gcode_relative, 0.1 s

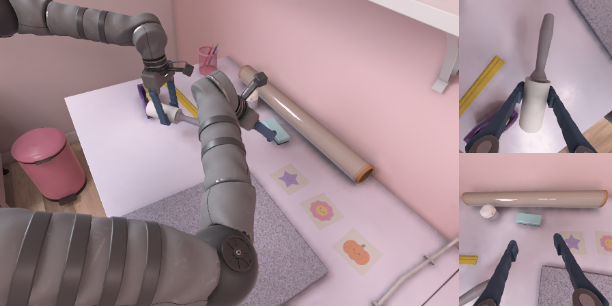R 693 -310 139, 66 -12 -74, -17 -98 0, 82. L 621 -38 90, 3 -13 -99, -97 -23 1, 46. Camera 152 -559 652, 58 36 -73, 57 -82 5

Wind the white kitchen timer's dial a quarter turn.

T2 G91 G1 X3.7 Y-5.3 Z-1.8 A0.0 B0.1 C3.7 S33.4
